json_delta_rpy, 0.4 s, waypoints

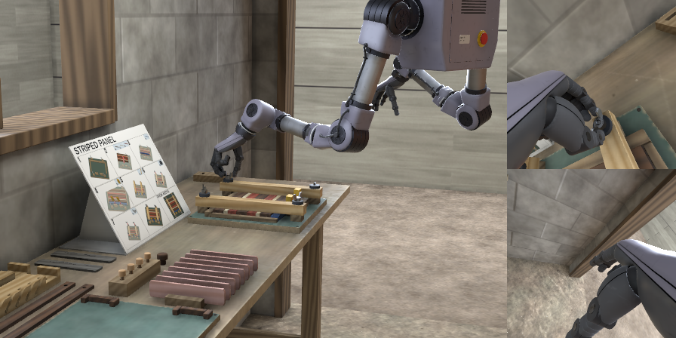R 480 -339 237, 0 0 -100, 100 0 0, 96, tips 15 -12 123, 26 105 124, 5 106 125, -16 106 122, -40 102 103. L 518 382 95, -1 -1 -100, -83 -56 1, 22, tips 16 -28 124, 22 -64 125, 5 -65 125, -11 -40 66, -27 -38 60. Base. Camera -1305 1921 597, 73 -66 -20, -67 -74 1

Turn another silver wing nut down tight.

{"right": {"position": {"x": -0.1, "y": -0.1, "z": 0.0}, "thumb": {"thumb_x": 0.0, "thumb_y": 0.1, "thumb_z": 0.0}, "index": {"index_x": 0.0, "index_y": -0.1, "index_z": 0.0}, "ring": {"ring_x": 0.0, "ring_y": -0.1, "ring_z": 0.0}}, "left": {"position": {"x": 2.2, "y": 0.5, "z": 0.3}, "rotation": {"roll": 0.0, "pitch": -0.1, "yaw": -28.7}, "grip": 0.00, "thumb": {"thumb_x": 2.2, "thumb_y": -26.3, "thumb_z": -9.8}, "index": {"index_x": -1.0, "index_y": 12.9, "index_z": -4.7}, "middle": {"middle_x": 0.0, "middle_y": 12.9, "middle_z": -5.1}, "ring": {"ring_x": 0.0, "ring_y": 0.0, "ring_z": -2.2}, "little": {"little_x": 0.1, "little_y": 0.7, "little_z": -3.0}}, "base": {"forward": 0.1, "left": 0.0, "turn_left": 0.0}}
